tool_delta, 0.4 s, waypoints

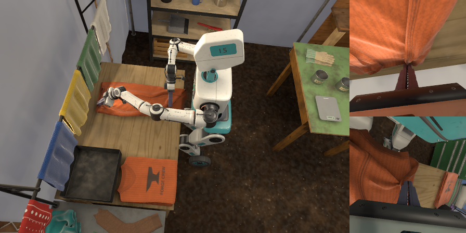R 48 1438 827, 1 82 -57, 1 -57 -82, 3. L -458 1469 841, -69 72 6, -9 -1 -100, 3. Base. Camera 2304, 5 89 45, 100 -6 0

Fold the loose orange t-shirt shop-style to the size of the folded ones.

R502474503495505494502 L503497501500500500503
